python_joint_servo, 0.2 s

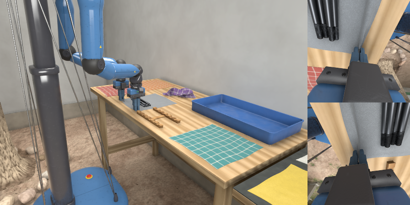R joints -25 -11 93 0 -82 -65, 332 -99 13, 0 0 -100, 100 0 0, 7. L joints -22 -11 93 0 -82 -69, 336 115 13, 0 0 -100, -100 1 0, 6. Torso joints 815. Base. Camera -265 -1200 478, 52 79 -32, 84 -54 1
right.servo_j([-0.434, -0.189, 1.624, 0.000, -1.437, -1.140])
right.gripper.move(0.007)
left.servo_j([-0.375, -0.196, 1.630, -0.002, -1.435, -1.201])
left.gripper.move(0.006)
torso.move(0.815)
base.move(0.000, 0.000, 0.000)

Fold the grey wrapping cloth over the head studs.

right.servo_j([-0.427, -0.178, 1.611, 0.000, -1.434, -1.148])
right.gripper.move(0.005)
left.servo_j([-0.367, -0.182, 1.612, -0.002, -1.431, -1.210])
left.gripper.move(0.003)
